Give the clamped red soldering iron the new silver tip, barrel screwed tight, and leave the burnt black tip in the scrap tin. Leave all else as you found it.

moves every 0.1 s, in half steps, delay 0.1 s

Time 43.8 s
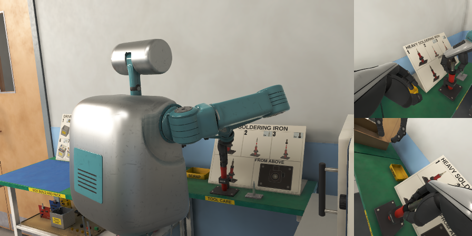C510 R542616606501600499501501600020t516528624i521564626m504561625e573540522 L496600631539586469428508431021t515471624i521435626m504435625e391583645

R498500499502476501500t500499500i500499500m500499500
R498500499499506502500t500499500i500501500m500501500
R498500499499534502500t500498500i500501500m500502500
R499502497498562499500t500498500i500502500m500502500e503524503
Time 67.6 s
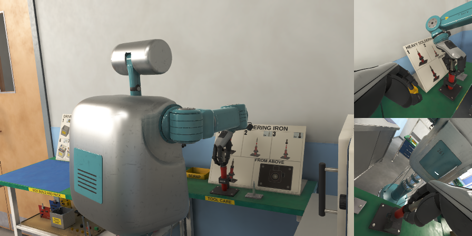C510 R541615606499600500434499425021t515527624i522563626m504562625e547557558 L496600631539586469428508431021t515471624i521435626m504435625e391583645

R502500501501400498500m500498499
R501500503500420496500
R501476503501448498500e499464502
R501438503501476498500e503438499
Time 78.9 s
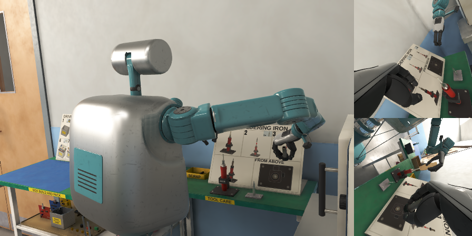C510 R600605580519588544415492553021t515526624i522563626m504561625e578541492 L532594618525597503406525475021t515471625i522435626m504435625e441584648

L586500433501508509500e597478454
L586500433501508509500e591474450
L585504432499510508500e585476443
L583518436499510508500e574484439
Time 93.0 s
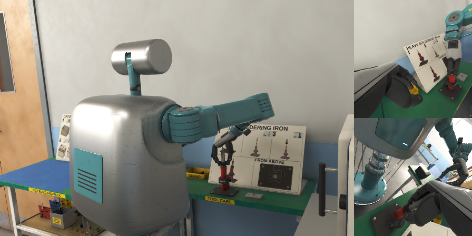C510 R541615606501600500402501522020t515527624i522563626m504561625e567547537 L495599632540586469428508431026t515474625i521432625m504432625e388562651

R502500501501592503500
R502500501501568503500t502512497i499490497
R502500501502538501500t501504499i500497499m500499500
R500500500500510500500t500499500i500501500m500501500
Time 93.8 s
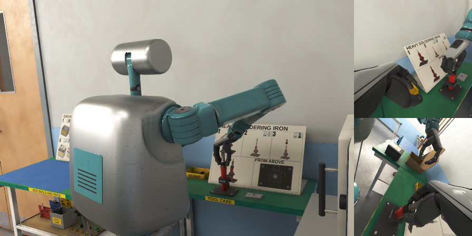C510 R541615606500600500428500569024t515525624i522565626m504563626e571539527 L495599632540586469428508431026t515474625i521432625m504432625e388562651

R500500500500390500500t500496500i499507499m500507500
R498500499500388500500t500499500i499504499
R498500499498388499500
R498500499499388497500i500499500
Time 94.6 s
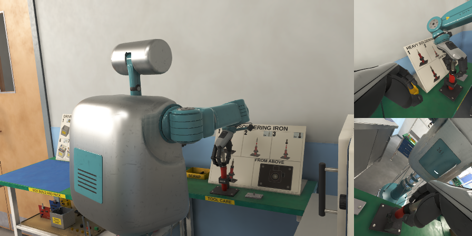C510 R541615606499600501432500427033t515522624i521571625m504571626e546555559 L495599632540586469428508431026t515474625i521432625m504432625e388562651

R502498501501390496500
R502500501501388498500e502484501
R504500501501388498500e519488490
R502500501501388498500e530492484
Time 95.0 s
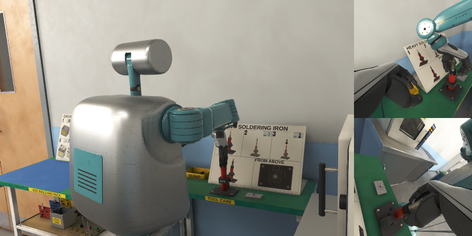C510 R541615605499600500506500400033t515522624i521571625m504571626e540554563 L495599632540586469428508431026t515474625i521432625m504432625e388562651

R499498502501390498500e538492474
R500500500500390500500e545496468
R499500502500390500500e543466467
R501500503500390500500e540440464
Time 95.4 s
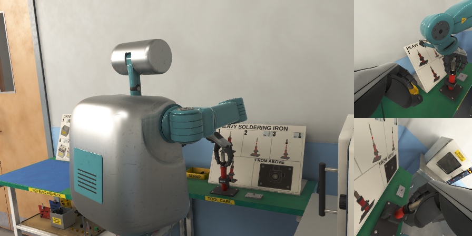C510 R541615606500600500577500436033t515522624i521571625m504571626e548552557 L495599632540586469428508431026t515474625i521432625m504432625e388562651

R500500500500390500500
R499500497500390500500e552470445
R499500497500390500500
R498500499499394502500t500503500i500498500m500496499
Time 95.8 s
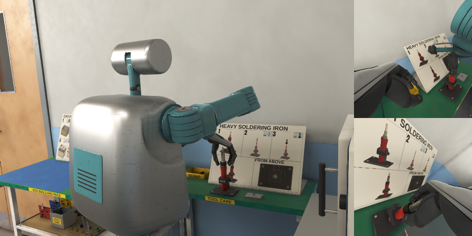C510 R542615606500600500599500512033t515522624i521571625m504571626e558542548 L495599632540586469428508431026t515474625i521432625m504432625e388562651

R498498499498410499500t500505500i500495500m500494499
R498500499500432500500t500505500
R500502500500462500500t500505500i500495500m500495500
Rt500504500i500495500m500496500
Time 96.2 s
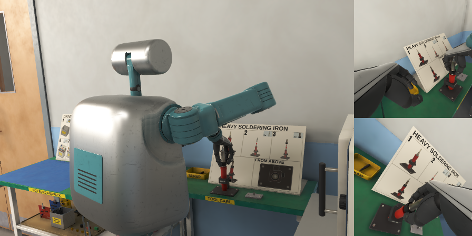C510 R541615606501600500571500570025t515526624i521567625m504566625e567539536 L495599632540586469428508431026t515474625i521432625m504432625e388562651

R500500500t500499500i500501500m500496500
Rt500503499i500498499m501500500
R500500500499504502500t501510497i499494498m500499499
R500500500499526502500t501513497i499492498m500498499
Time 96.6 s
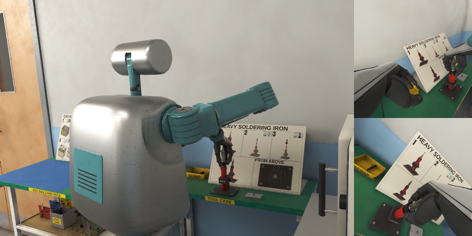C510 R541615606501600500567500574023t515527625i521566625m504563625e568539534 L495599632540586469428508431026t515474625i521432625m504432625e388562651

R500500500500552500500m500497498
R499500502500580500500i500492498m500497499
R502500501500600500500
R502500501500608500500t502512497i500492498m500497499
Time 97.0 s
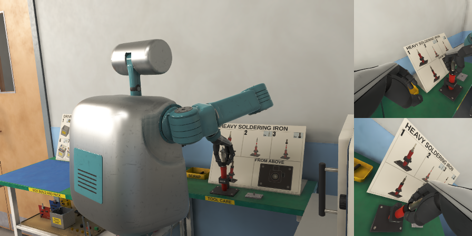C510 R541615606499600500588501547020t514528624i521565625m504563625e563541541 L495599632540586469428508431026t515474625i521432625m504432625e388562651

R500500500501610498500t503514496i499491498m500496499
R500500500499612497500t503516495i499490497
R501500503500612500500e453550544
R502500501500610500500
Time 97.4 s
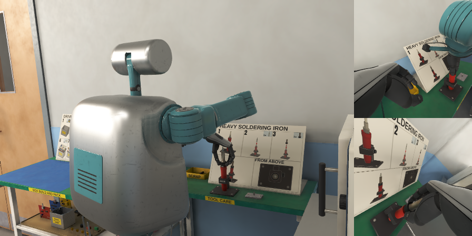C510 R541615606500600500595500469020t514529624i521564625m504562625e552548554 L495599632540586469428508431026t515474625i521432625m504432625e388562651

R501502498500610500500t504515496e455524532
R501500498500610500500e458506531
R502500501501610498500e460500525
R502500501501610498500
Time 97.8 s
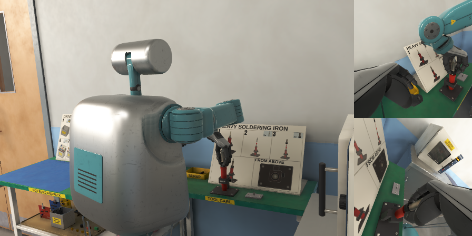C510 R541615606499600500543500410020t515528624i521564625m503562625e543554561 L495599632540586469428508431026t515474625i521432625m504432625e388562651

R502500501500610500500e484512507
R503500499500610500500
R503500499501610498500
R503500499500612500500
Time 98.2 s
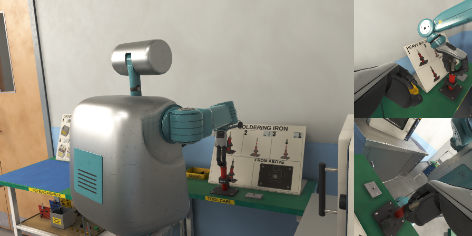C510 R541616606500600500464500407019t515529624i521564625m503562625e540556563 L495599632540586469428508431026t515474625i521432625m504432625e388562651

R503502499500612500500
R503502499500612500500
R501500498502612501500
R501500498502610501500
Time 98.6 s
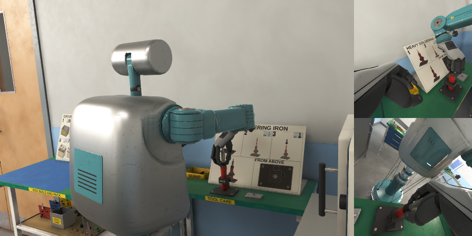C510 R541616606501600499407500462019t514529624i521564625m503562625e556557551 L495599632540586469428508431026t515474625i521432625m504432625e388562651

R501500498502610501500
R501500498503612499500
R501500498503608499500e542460415
R501500498502590501500
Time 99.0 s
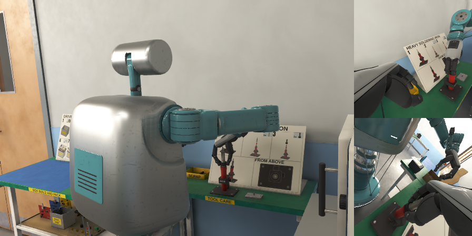C510 R541616606501600499405501532019t514529624i521565625m503562625e571555530 L495599632540586469428508431026t515474625i521432625m504432625e388562651

R498500499502568501500t503512497i499492498m501498499e511446468
R498500499502538501500t501504499i500497499m500499499
R498500499502508501500t500499500i500501500m500501500
R500500500500476500500t500499500i500501500m500501500
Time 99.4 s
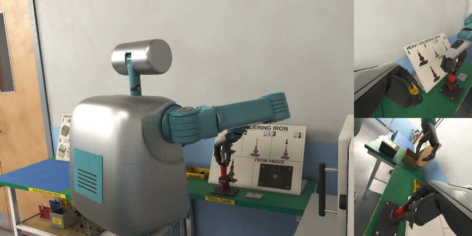C510 R541616606500600500441500581020t515528624i521565625m504562625e574546522 L495599632540586469428508431026t515474625i521432625m504432625e388562651

R500500500500450500500t500499500i500502500m500502500
R500502500500422500500t500498500i500502500m500503500
R500502500500400500500t500495500i500505500m500506500
R500500500500390500500t500496500m500506500
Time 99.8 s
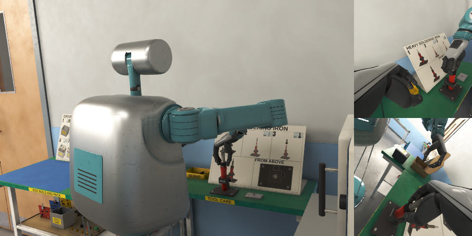C510 R542616606500600500418500557025t514526624i522568625m504565625e573552526 L495599632540586469428508431026t515474625i521432625m504432625e388562651

R498498499500388500500i500502500
R498500499501388498500
R499500502501388498500t501500500
R499500502499388497500
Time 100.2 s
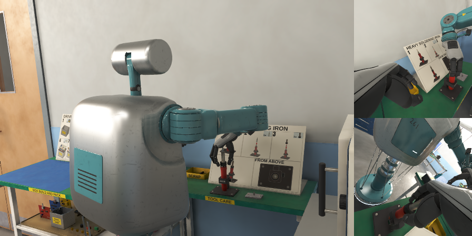C510 R541616606499600501402499480033t514523624i522571625m504571625e561557545 L495599632540586469428508431026t515474625i521432625m504432625e388562651

R500500500499388497500
R502498501500388496500
R502498501500388496500
R504498501501388496500
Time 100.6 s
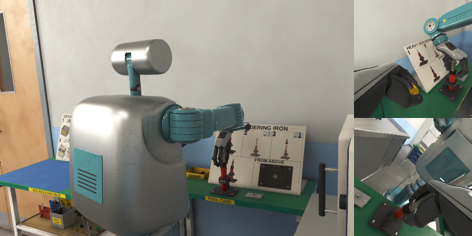C510 R541616606498600500447499415033t515523624i522571625m504571625e542557561 L495599632540586469428508431026t515474625i521432625m504432625e388562651

R503500499501388498500
R503500499501388498500e521484489
R502500501501390498500e533498481
R501500503501390498500e540498475
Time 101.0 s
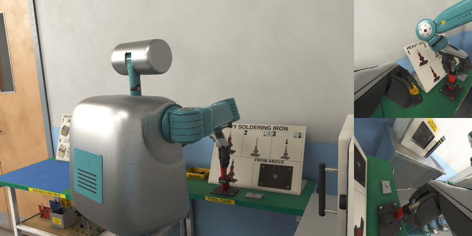C510 R541616605499600500526500404033t515523624i522571625m504571625e541553562 L495599632540586469428508431026t515474625i521432625m504432625e388562651

R500500500500390500500e544494470
R499498502500390500500e544470466
R500500500500390500500
R498502499500390500500
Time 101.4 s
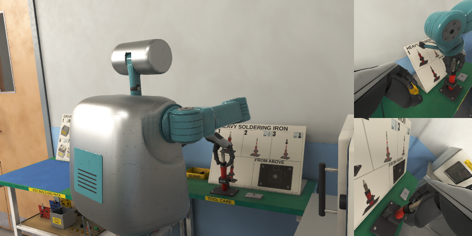C510 R542615606500600500588500453033t515523624i522571625m504571625e550550556 L495599632540586469428508431026t515474625i521432625m504432625e388562651

R498500499500390500500
R499500497499390502500e556478434 L500500500
R499500497497394501500t500503500i500497500m501498500
R500500500500410500500t500505500i500495500m501496500
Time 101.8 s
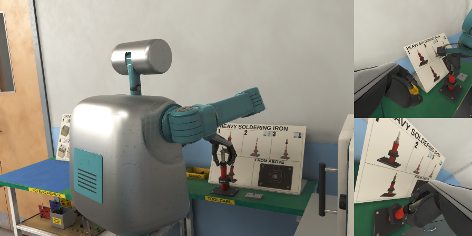C510 R541616606500600500595500532033t515523624i522571625m504571625e561543544 L495599632540586469428508431026t515474625i521432625m504432625e388562651

R500500500500432500500i500495500
R500500500500462500500t500504500i500495500m500496500
Rt500499500i500495500m500496501
Ri499500500m500496501
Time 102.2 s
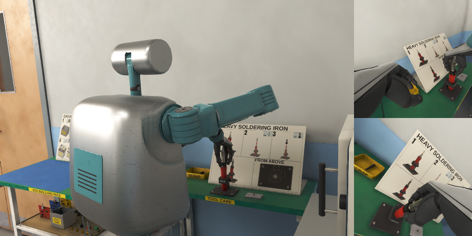C510 R541616606501600500567500574024t515527624i522566626m504567625e568541534 L495599632540586469428508431026t515474625i521432625m504432625e388562651

Rm500495500
R501500498500504500500m500494500
R500500500500526500500t500503499i500496499m500499499
R498502499499552502500t500508498i500493498m500498498
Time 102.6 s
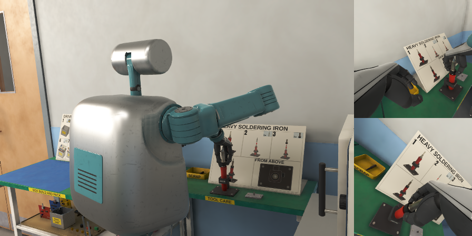C510 R542616606501600500568500574024t515525624i521566626m504562626e568541534 L495599632540586469428508431026t515474625i521432625m504432625e388562651

R497502501499580502500t501510498i500492498m500497498
R500500500500600500500t502511498i500492498m500496498
R498500499501610498500t503512497i500492498m500496498
R497500501501612498500t503513497i499491498m500496499e442524565
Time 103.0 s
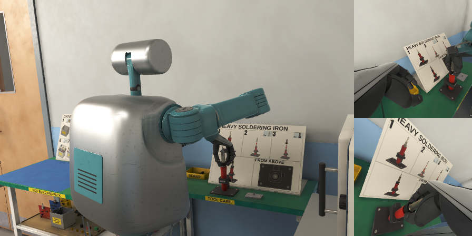C510 R542616606499600500596501529020t514527624i521564625m504562625e562545544 L495599632540586469428508431026t515474625i521432625m504432625e388562651

R499500502500612500500t504515496i499490497m500495498
R499500502500612500500e450546545
R499500502500612500500
R500500500498612499500e451518537
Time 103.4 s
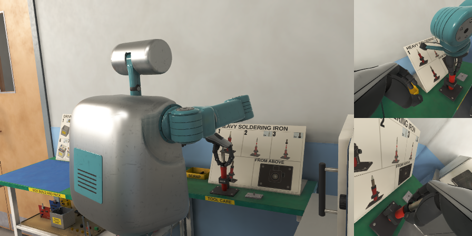C510 R541616606500600500587501451020t514528624i521564625m504561625e551552556 L495599632540586469428508431026t515474625i521432625m504432625e388562651

R500500500498612499500e453496533
R501500503501612498500e457496526
R502500501501612498500
R502500501500612500500
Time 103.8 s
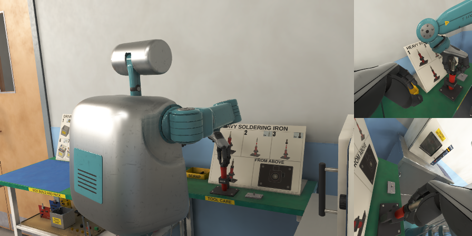C510 R541616606500600500534500406019t514528624i521564625m504561625e541554562 L495599632540586469428508431026t515474625i521432625m504432625e388562651

R502500501502610501500m501496499
R502500501502610501500
R503500499500612500500
R504500500500612500500e585500437
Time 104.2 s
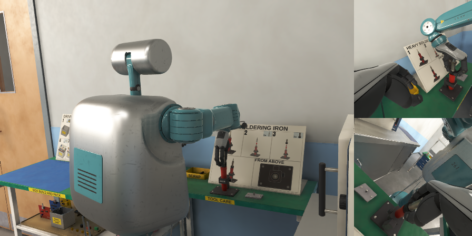C510 R541616606500600501446501416020t515528624i521564625m504561625e542558561 L495599632540586469428508431026t515474625i521432625m504432625e388562651

R504500500500612500500
R503500499502612501500
R503500499502612501500
R503500497502612501500
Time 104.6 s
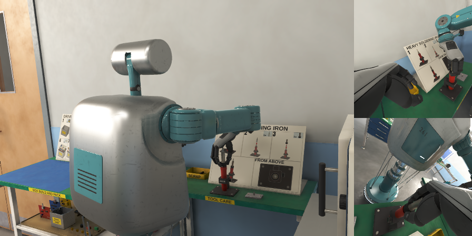C510 R541616606501600500402501481019t515528624i521564625m505561625e560558546 L495599632540586469428508431026t515474625i521432625m504432625e388562651

R503500497502612501500
R501500496502608501500e543464412
R501500496502590501500
R499500497504568501500t503511498i499491498m500497499
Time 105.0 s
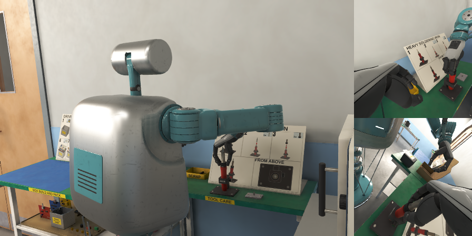C510 R541616606501600499419501558019t515528624i521564625m505561625e573554526 L495599632540586469428508431026t515474625i521432625m504432625e388562651

R499500497502538501500t501504499i500497499m500499499
R499500497502508501500t500499500i500501500m500501500
R499500497500476500500t500499500i500501500m500501500
R499500497500450500500t500498500i500502500m500502500
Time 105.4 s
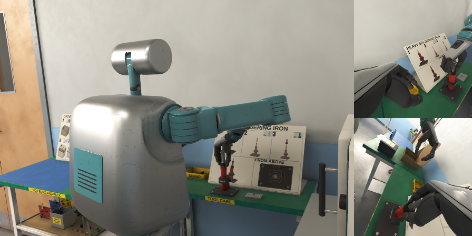C510 R542616606500600500440500580022t514527624i521565626m504562625e575548521 L495599632540586469428508431026t515474625i521432625m504432625e388562651

R500502500500422500500t500498500i500502500m500502500
R500502500500400500500t500495500i500504500m500506500
R500500500500390500500t501497500m500508500
R498498499500388500500m500506500
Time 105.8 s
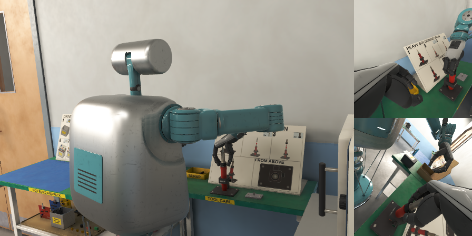C510 R542616606500600500408500540028t514525624i521569626m504566625e571556530 L495599632540586469428508431026t515474625i521432625m504432625e388562651

R498500499501388498500m500502500
R500500500501388498500
R502500501499388497500
R500500500500388496500
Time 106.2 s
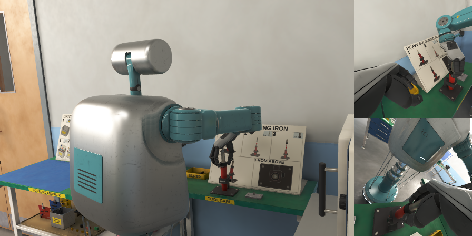C510 R541616606499600501408499461033t515523624i521571626m504571625e556558550 L495599632540586469428508431026t515474625i521432625m504432625e388562651

R499498502500388496500
R502498501500388496500
R504498501500388496500
R504500500501388498500
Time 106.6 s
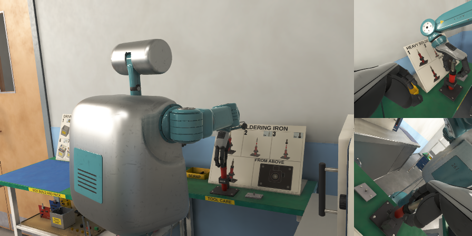C510 R541616606499600500465500406033t515523624i521571626m504571625e540557563 L495599632540586469428508431026t515474625i521432625m504432625e388562651

R502500501501388498500e521484489
R502500501501390498500e534492479
R500500500500390500500e541496473
R500500500500390500500e547496467
